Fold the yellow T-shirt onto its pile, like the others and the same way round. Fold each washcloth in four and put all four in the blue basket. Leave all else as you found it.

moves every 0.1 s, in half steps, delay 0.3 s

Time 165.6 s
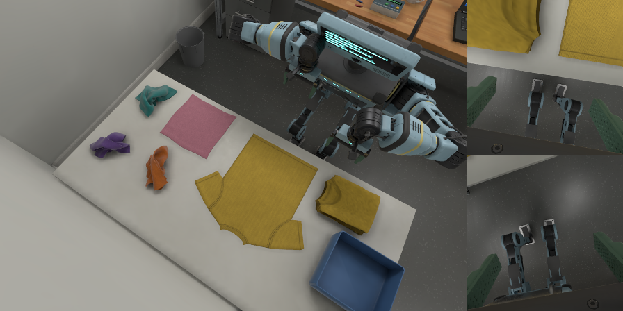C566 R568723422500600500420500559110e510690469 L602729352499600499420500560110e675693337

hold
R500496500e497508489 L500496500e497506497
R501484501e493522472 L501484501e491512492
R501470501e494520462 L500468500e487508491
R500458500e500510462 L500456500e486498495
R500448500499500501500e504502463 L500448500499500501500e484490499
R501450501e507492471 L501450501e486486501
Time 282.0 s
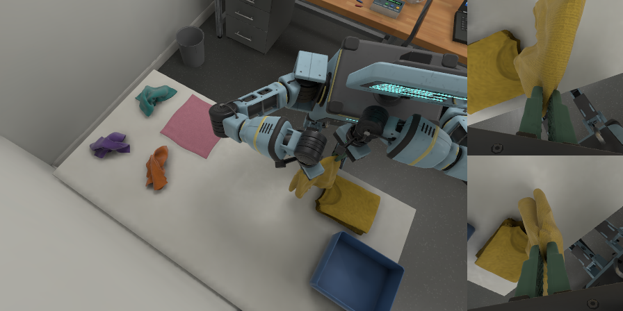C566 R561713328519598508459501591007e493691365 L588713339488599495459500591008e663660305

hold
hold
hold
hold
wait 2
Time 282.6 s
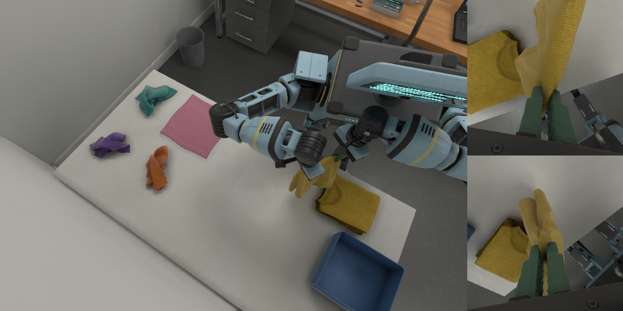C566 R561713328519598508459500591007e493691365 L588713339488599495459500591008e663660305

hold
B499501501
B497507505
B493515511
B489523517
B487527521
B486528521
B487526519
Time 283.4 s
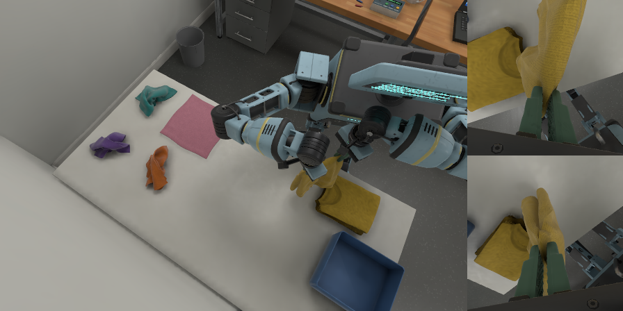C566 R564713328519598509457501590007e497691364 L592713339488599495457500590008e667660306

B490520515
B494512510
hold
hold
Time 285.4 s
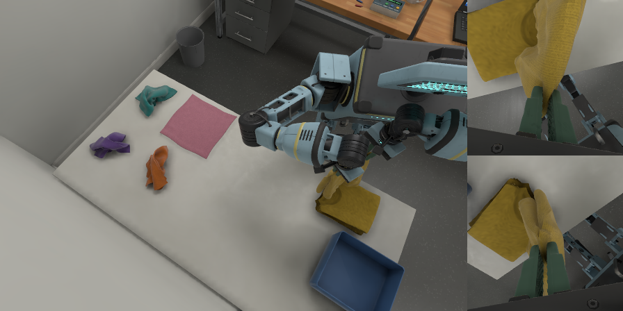C566 R588713326518598511449500586007e517691357 L614713340488599494450499586008e692660313

R501500487507484507500e519472485 L491500497509486508504
R502500486509482508500e522468482 L490500496509486508500
R502502483510482510500e525472479 L490502496512484508500
R502500483509480508500e525468482 L488500495512482508500
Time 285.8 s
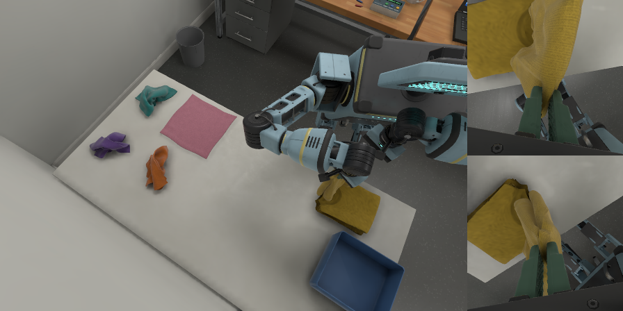C566 R588713324512598518442493581007e520687353 L613713340485599499442492581009e693661312

R501502484512480508500e526474481 L488502495512482508492
R501500482512480508500e530472479 L489500498512484508500
R501500482510480510500e532470480 L489502498512484508500
R502500483509482508500e532468483 L490502496510482510500
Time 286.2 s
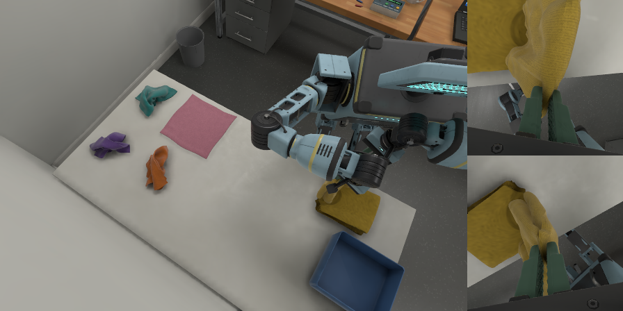C566 R589713320503597526432483571007e525680349 L610713339479598504434482573009e695664310

R502500483509482508500e532472483 L490500496510482510500
R501500484509482508500e535472483 L490500496512484508500
R501500484510484507500e532474486 L490500496510486507500
R501500484509486505500e528482488 L490500496509488505500
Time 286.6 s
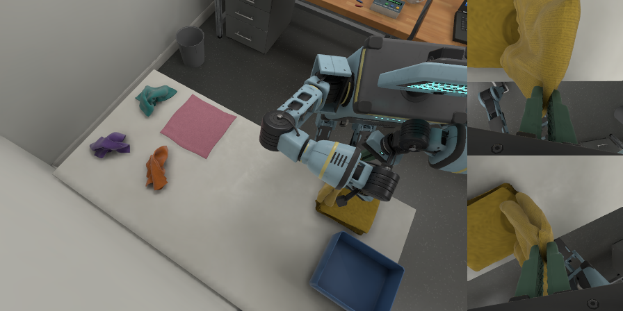C566 R589713316493594534424473559006e532674345 L608713338471595509427472562008e697666309

R501500487507486507500e528484488 L491500497509488505500
R501500490506488505500e525484491 L494500497509488505500
R501500490504490504500e521488492 L496500499506492505500
R500500494503494503500 L496500499503496503500
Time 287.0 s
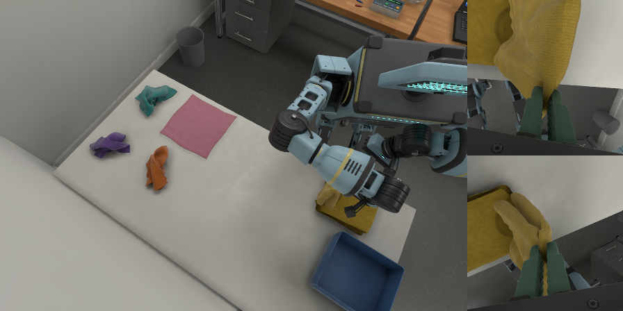C566 R589713313484591539419465547006e539669342 L606713337465593513422464551008e698668308

hold
hold
hold
hold
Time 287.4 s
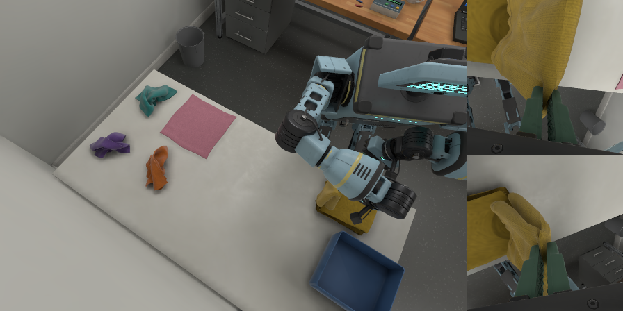C566 R590714311478589541417461540006e543666340 L605714337461591515420459545008e699670307

hold
hold
hold
hold
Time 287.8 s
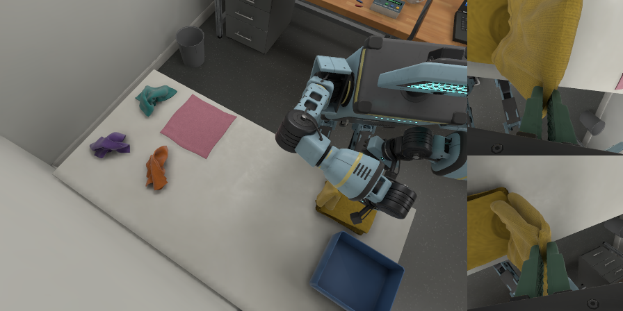C566 R589713311478589541417461540006e543666340 L604713337462591515420459545008e699670307

R483502509501498501500e491486513 L485500510500500500507
R468502520e478478526 L468502520501500501504
R463500523501500501500e475488524 L463502523
R468502520501500501500e477498519 L470502518500500503490
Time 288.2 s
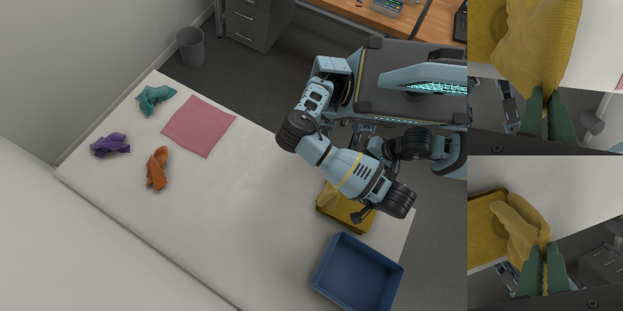C566 R589713311478589541417461540006e543666340 L604713337462591515420459545008e699670307

R476504514502500504500 L478502515502500504500
R485504510 L485504510
R492508506501498501500 L490510505500498503500
R497516500501498501500e503494500 L497516500
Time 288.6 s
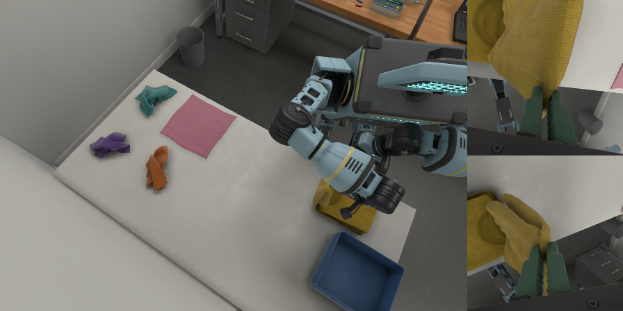C566 R582714315476588541417459539006e538664345 L597714341461591515421458545008e692669309

R507522496e514486497 L508520497501500501500
R517520491e519490491 L517522491
R522514488 L524516486
R526506483 L525506485
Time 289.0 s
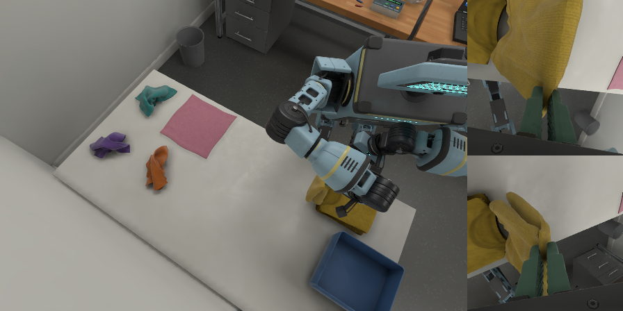C566 R580716317475587542418458538006e537664346 L595716342459590516421457544008e691670309

R530502482499500499500 L530502482500500497500
R535502480 L535500480
R536502479499500499500 L537500480
R537502477 L539502479499500499500
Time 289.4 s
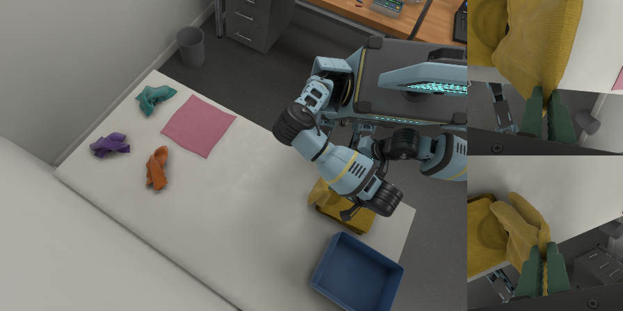C566 R584719314474587542418457538006e542663343 L600719340459590516422456544008e696673307

R536502479 L536504479e538500497
R533506479499500499500 L535506480
R533510479 L535508480
R533512479e535504483 L535512480500500497500
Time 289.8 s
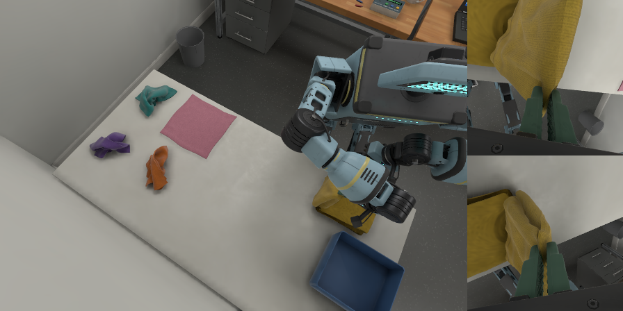C566 R592720309475588541418459538006e548664338 L608720335460590516421457544008e704674305

R535514480499500499500e535506483 L533516479
R533516482e532510483 L533518482
R532518480e532514483 L533518482
R532518480e532516483 L532518480499500499500
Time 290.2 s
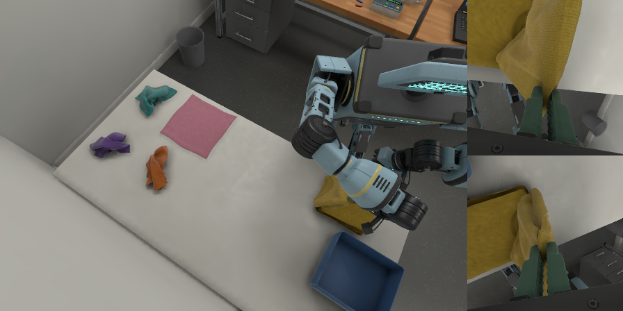C566 R600722305476588541417459539006e556665334 L615721331461591515421458544008e712676305

R530522482e529516486 L530520482
R528522482e531514488 L529522483
R526526483e531516488 L528526485
R528526485 L526526483
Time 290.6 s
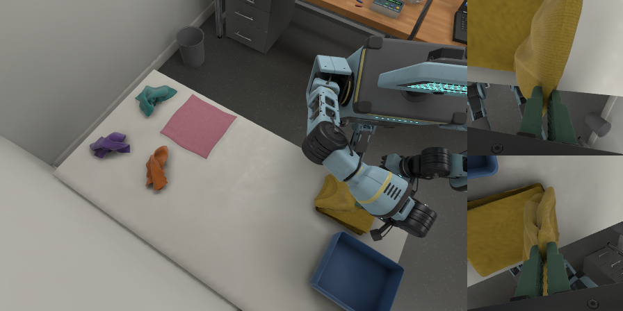C566 R607726301476588541417460539006e563668330 L623726326461591515420459545008e719679304

R525528485 L525526485
R524530486 L525528488
R524528486 L524530486
R521530487 L522530488
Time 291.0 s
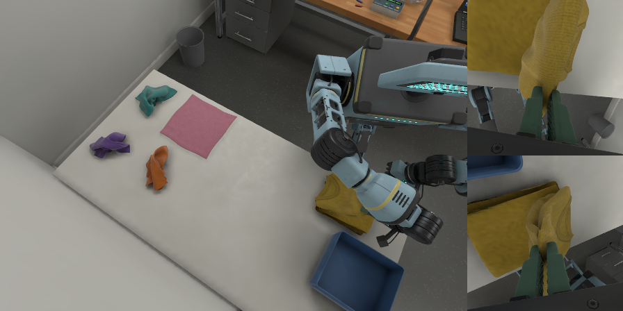C566 R613731297476588541417460539006e570671327 L629731323462591515420459545008e726683305

R519530488 L519530488501500501500
R518530489501500501500 L519530488e526518505
R518530489 L518530489503498503500e524514506
R517530491501498501500 L517530491
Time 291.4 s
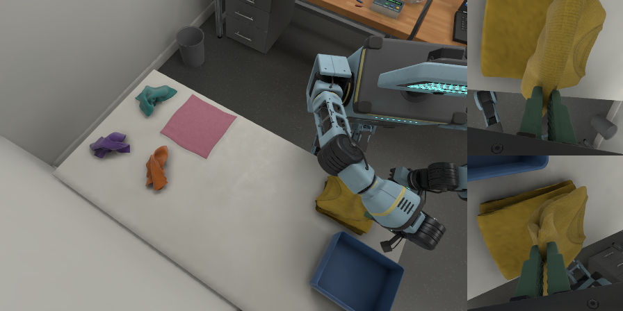C566 R619737294477588541417460539006e576676325 L634737320462591515420459545008e732687305

R514530491500498503500 L515530492500500503500
R514530491 L515530492
R512530492501500501500 L512528492501500501500
R511530494 L511528494
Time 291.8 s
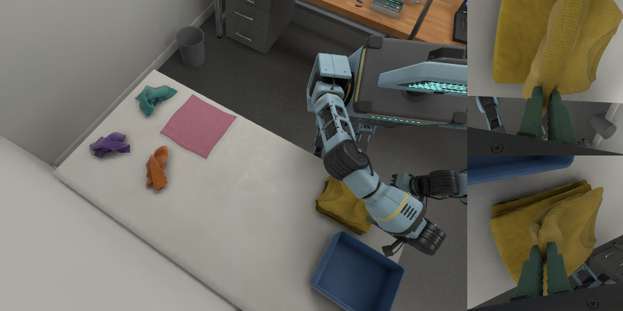C566 R623744292476588542417459538006e582681323 L638744317460590516421457544008e737691306

R510528493 L511530494
R510528493 L511528494
R508528494 L510526495
R508526497 L507526496
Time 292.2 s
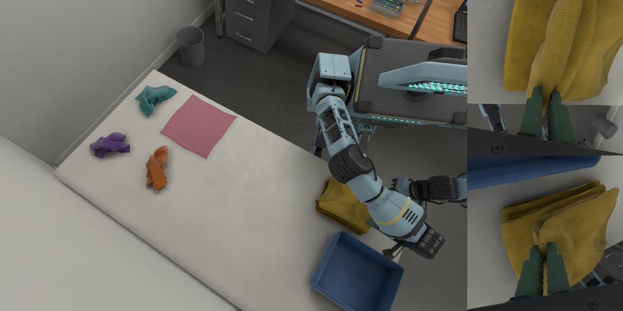C566 R625751290475587542418458538006e587687322 L641750316459590516422456544008e740696307

R507524496 L506526497
R506524497 L506524497
R501516499 L504516498
hold
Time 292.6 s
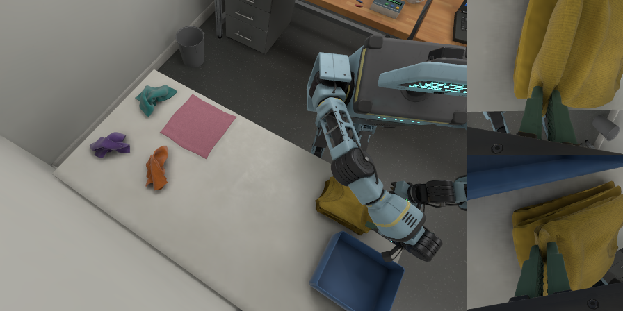C566 R627757289475587542418458538006e591691322 L643756314459590516422456544008e742699308

hold
hold
hold
hold
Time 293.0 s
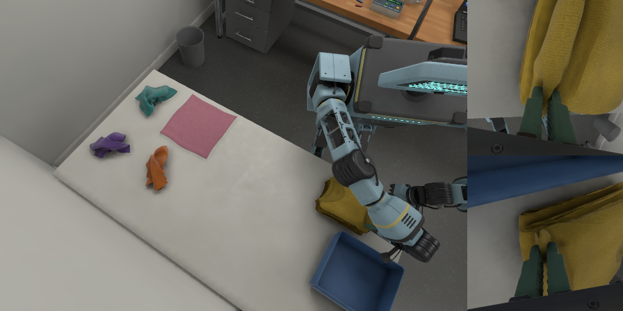C566 R628760289475587542418458538006e592694322 L643760314459590516422456544008e742701308

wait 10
R503500497499500499509 L501500499498500496510
R507500496497500494522 L504498496496500493520
R508498494494502492500 L507498493495500490500
R511496494492502488507 L510498493494500489509e486478495
R511496494492502488500 L508496494494500489500
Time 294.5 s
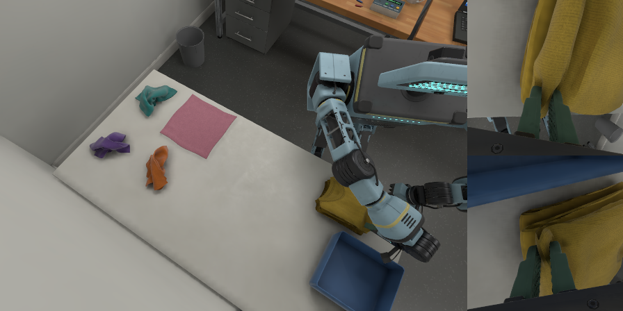C566 R628760288475588542418459539020e592694322 L644760314461591515421458544018e742701308

R508496494492502488500 L510494495492500488500
R512496492491502486500e482484499 L514496494491500486500
R518496489491502486500 L517496491491500486500
R519494488492502485500 L519494488492498485500
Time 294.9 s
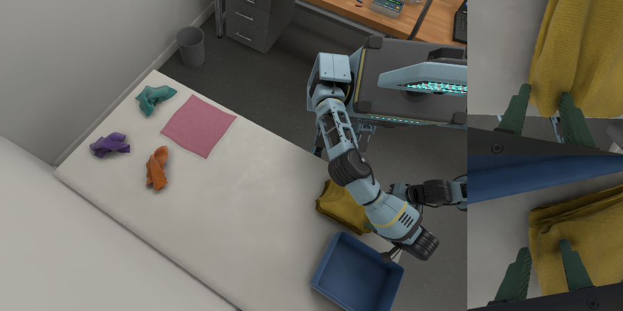C566 R631759287484591537415468542034e588692321 L645759312468594511418467546034e740697307

R519490488491502483500 L519492488491498483500
R515484490491502486500 L515484490492500485500
R511472494492502488500 L512472492492500488500
R504454498492502488500 L506454497492500488500
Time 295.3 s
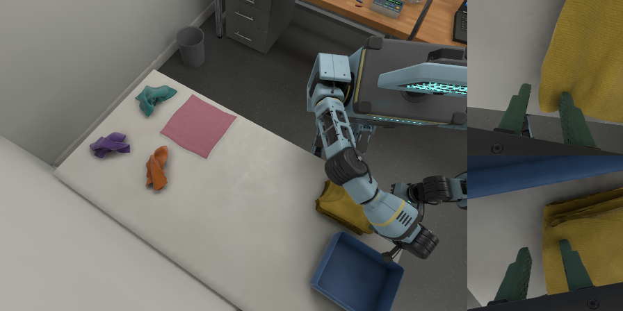C566 R634758285494595531413480545034e585690322 L649758310479598504414479547034e737693306

R494440503492502488503 L496444502494500489500
R474442514494502492500 L490456505497500492500e477458501
R454452526493500496500 L488476508498500496503e476472499
R446454532491500497500 L486482509500498497500
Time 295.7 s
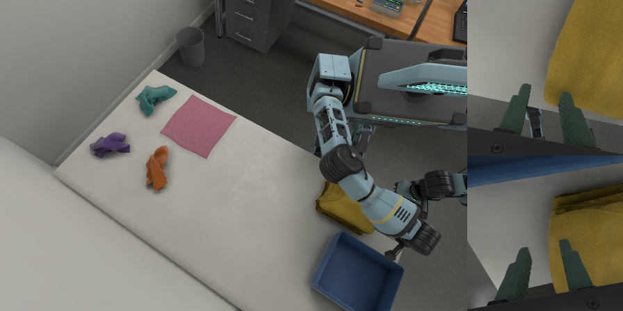C566 R636750284504597525412492547034e579686322 L651750309489599499413491548034e735687306

R446452529491502497503 L485480510
R446458532494502497500 L485482510503500497500
R445456533493500499500 L482476511501500496505
R436470542493500502500e428470545 L481474512501500496500
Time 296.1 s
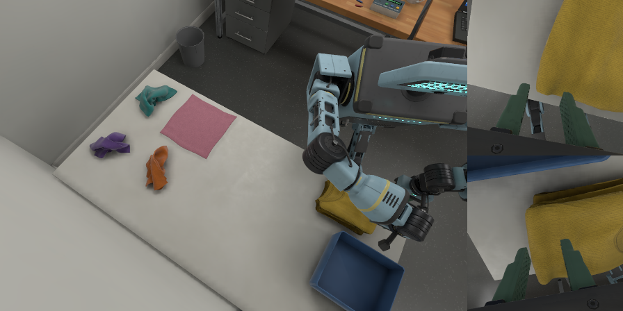C566 R626739289508598519412498548040e565676327 L649744311492600498412494547037e730680306

R428486554493500504504e425474551 L479474513501498496500
R426494559493500504500e424482555 L479474513501498496500
R426492559493500504500e426488559 L478472515501500496505
R426492559495500506500e429494562 L479474513
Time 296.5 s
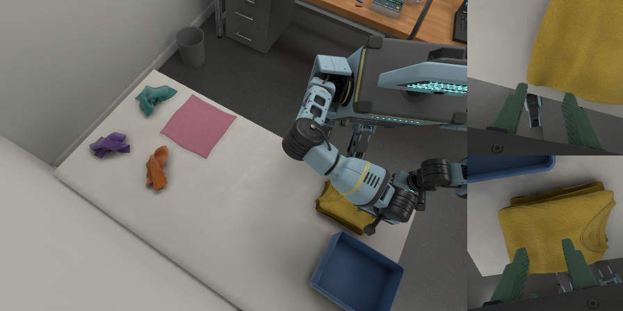C566 R613731298508599513412501548044e549670335 L645739313495600499412496547042e725677306

R427494561495500506504e432500565 L482476511500498497500
R426494559493500504500e435498573 L482478511501498496500
R426494559493500504500e435510576 L485480510501500496503
R426492559493500504500e438532573 L486482509
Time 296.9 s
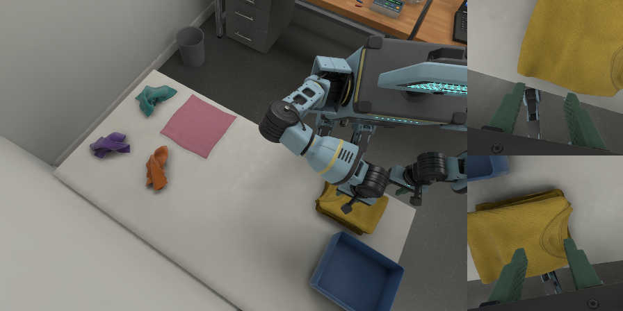C566 R596730311504600507412500548048e532667348 L640733316497600499411498546047e718673306

R433494555495500506500e443536570 L489486506
R459496533 L494492503
R488498510500500503503 L499498501501498499500
R500500500
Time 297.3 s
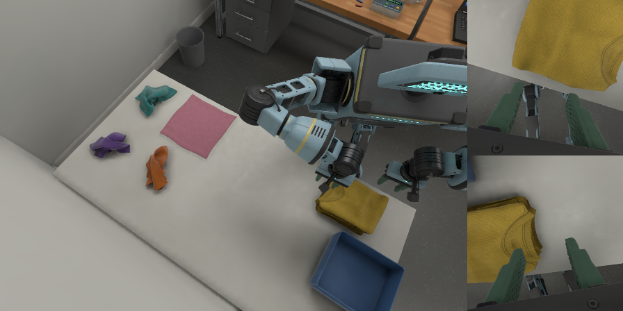C566 R580728324501600501412501548048e517670365 L637729319500600500411500546050e713670306

L501500499500500500500
L500500500
hold
hold
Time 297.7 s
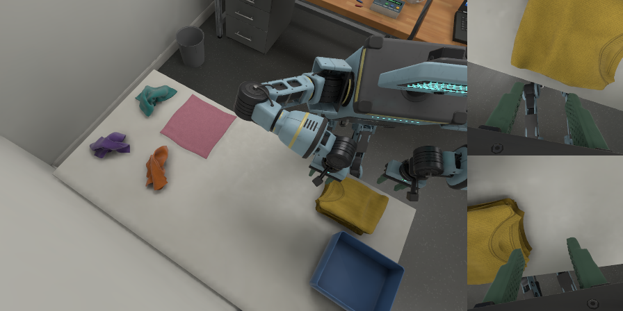C566 R577728326499600500412499548051e513673371 L636728319500600500411500545050e712670307

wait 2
B499498499
B498495498
B497492497
B496490496
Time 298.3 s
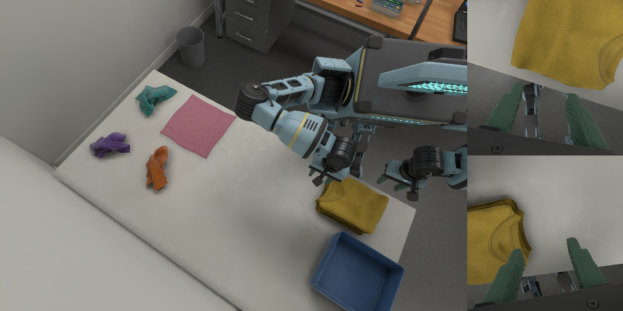C566 R577728326499600500412499548051e513673371 L636728319500600500411500545050e712670307

B496488495
B495486494
B494484493
B492482492
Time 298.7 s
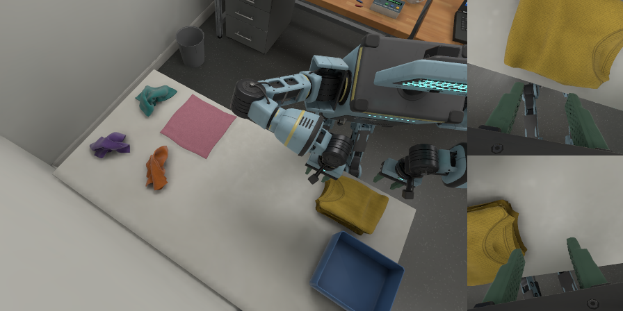C566 R573728329499600500413499549051e510673374 L633728321500600500411500546050e709670308

B491480491
B491477490
B491475489
B490474488
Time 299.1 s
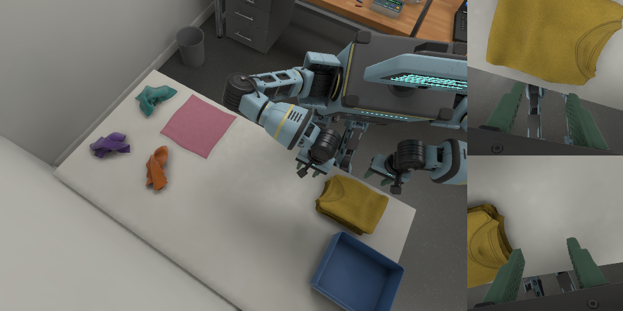C566 R565728334499600500414499551051e503673380 L624728325500600500412500548050e700670310

B489472488
B488470487
B487469486
B487468486
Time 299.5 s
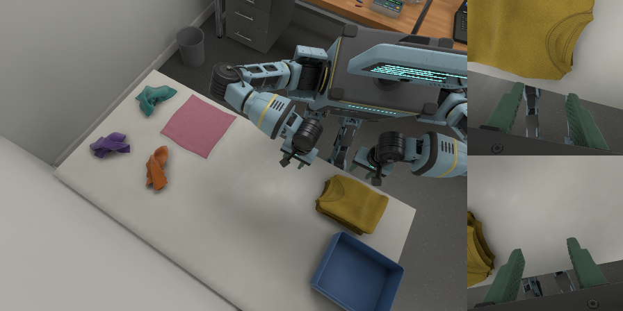C566 R552728343499600500416499554051e492673391 L612728331500600500414500551050e687670314

B486466485
B486464485
B485464484
B485463484
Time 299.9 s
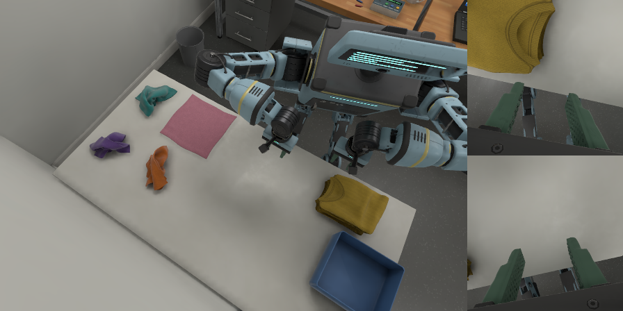C566 R537728355499600500418499557051e479673405 L596728341500600500416500554050e670670321

B485462483
B485462483
B484461483
B484461483
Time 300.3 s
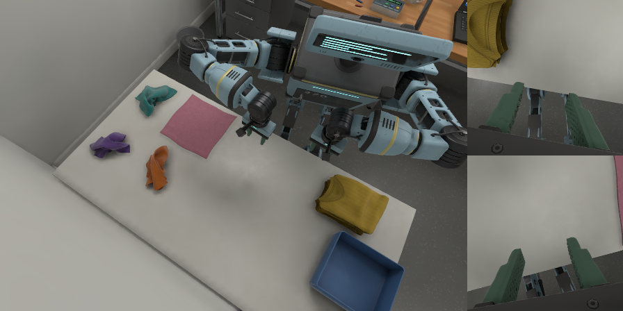C566 R520728369499600500421499561051e464673423 L578728353500600500419500558050e651670329

B484461483
B484460483
B484460483
B484461483
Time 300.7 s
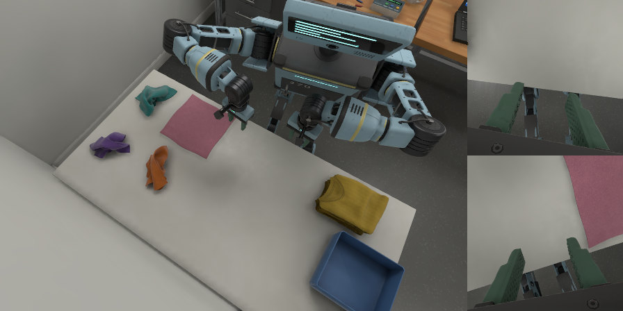C566 R502728386499600500424499565051e449673442 L559728366500600500422500563050e631670339

B484461483
B484462483
B485463483
B485463484
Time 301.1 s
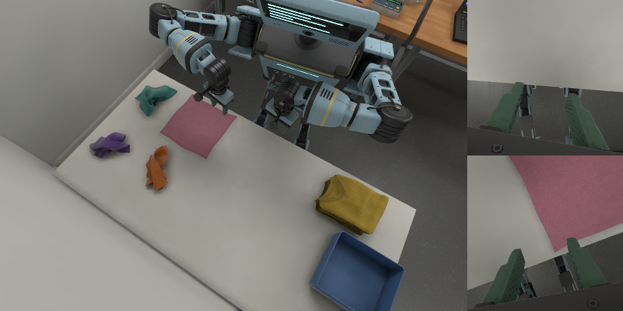C566 R485728404499600500428499569051e435673463 L541728381500600500425500567050e611670350

B486464484
B486465485
B486466485
B487468486
